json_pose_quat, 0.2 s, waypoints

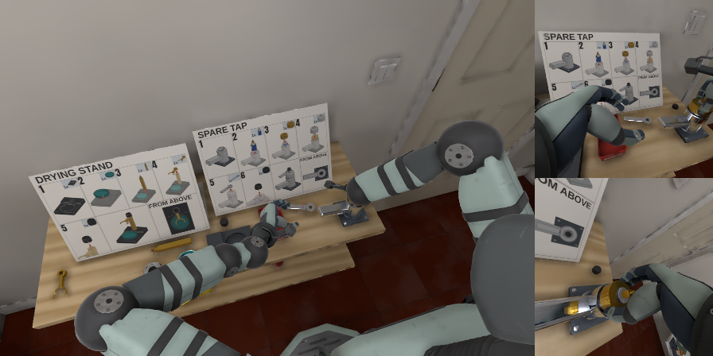R 494 -159 109, 1 2 -100, 65 -76 -1, 44, tips 13 10 104, 20 65 105, 5 66 105, -8 36 47. L 463 71 164, 9 -76 -65, -99 -12 1, 49, tips 13 -8 104, 20 -70 105, 5 -70 105, -8 -34 55. Base. Camera 109 218 909, 55 -13 -83, -28 -96 -3
{"right": {"position": [0.494, -0.159, 0.109], "rotation": [0.006, -0.939, -0.345, -0.006], "gripper": 0.044, "thumb": [0.013, 0.010, 0.104], "index": [0.020, 0.065, 0.105], "middle": [0.005, 0.066, 0.105], "ring": [-0.008, 0.036, 0.047]}, "left": {"position": [0.463, 0.071, 0.164], "rotation": [0.280, 0.681, -0.599, 0.314], "gripper": 0.049, "thumb": [0.013, -0.008, 0.104], "index": [0.020, -0.070, 0.105], "middle": [0.005, -0.070, 0.105], "ring": [-0.008, -0.034, 0.055]}, "base": [0.000, 0.000, 0.000]}

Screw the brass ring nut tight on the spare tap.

{"right": {"position": [0.494, -0.163, 0.107], "rotation": [0.004, -0.992, -0.125, -0.004], "gripper": 0.029, "thumb": [0.012, 0.032, 0.100], "index": [0.019, 0.055, 0.104], "middle": [0.005, 0.053, 0.101]}, "left": {"position": [0.463, 0.070, 0.164], "thumb": [0.013, -0.009, 0.104]}}
